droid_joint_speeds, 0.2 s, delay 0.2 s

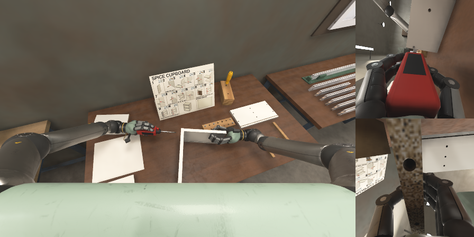R joints 41 52 -100 67 27 73 -32, 440 -193 115, 3 100 0, -100 3 0, 9, tips 0 -14 144, 23 12 147, 0 13 147, -23 13 147. L joints 45 46 -95 65 -2 73 45, 467 147 115, -7 -100 -3, -10 3 -99, 35, tips 0 24 143, 23 -28 147, 0 -29 146, -23 12 137. Torso joints 841. Base. Head 0 57. Camera 124 1 774, 54 0 -84, 0 -100 0

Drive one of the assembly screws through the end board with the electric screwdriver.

[1.27, 0.43, -1.03, 1.22, -0.74, -1.10, -0.49, 1.00, 0.000, 0.000, 0.000, 0.000, 0.000, 0.000, 0.000, 0.000, 0.000, 0.000, 0.000, 0.000, 0.77, 0.49, -0.57, 0.68, -0.38, -0.62, -0.08, 0.84, 0.000, 0.000, 0.000, 0.000, 0.000, 0.000, 0.000, 0.000, 0.000, 0.000, 0.000, 0.000, 0.000, 0.000, 0.000, 0.00, 0.00, 0.00]
